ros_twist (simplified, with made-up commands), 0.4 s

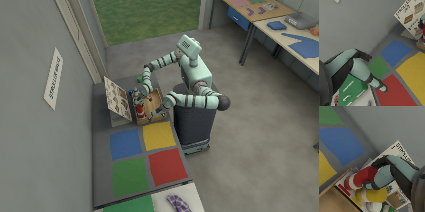R 516 74 191, 0 -2 -100, 100 10 0, 43, tips 13 12 105, 18 67 105, 3 68 105. L 414 379 397, 0 0 -100, -100 0 0, 81, tips 13 10 103, 18 -89 104, 3 -90 105. Base. Camera 499 1064 1356, -10 -63 -77, -97 23 -7

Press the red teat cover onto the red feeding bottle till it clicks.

right_twist: {linear: {x: 0.000, y: 0.002, z: -0.026}, angular: {x: 0.00, y: 0.00, z: 0.00}}
right_gripper: {position: 0.027}
right_thumb: {thumb_x: 0.000, thumb_y: 0.000, thumb_z: 0.000}
right_index: {index_x: 0.000, index_y: 0.000, index_z: 0.000}
right_middle: {middle_x: 0.000, middle_y: 0.000, middle_z: 0.000}
left_twist: {linear: {x: 0.000, y: 0.000, z: 0.000}, angular: {x: 0.00, y: 0.00, z: 0.00}}
left_gripper: {position: 0.081}
left_thumb: {thumb_x: 0.000, thumb_y: 0.000, thumb_z: 0.000}
left_index: {index_x: 0.000, index_y: 0.000, index_z: 0.000}
left_middle: {middle_x: 0.000, middle_y: 0.000, middle_z: 0.000}
cmd_vel: {linear: {x: 0.000, y: 0.000}, angular: {z: 0.000}}
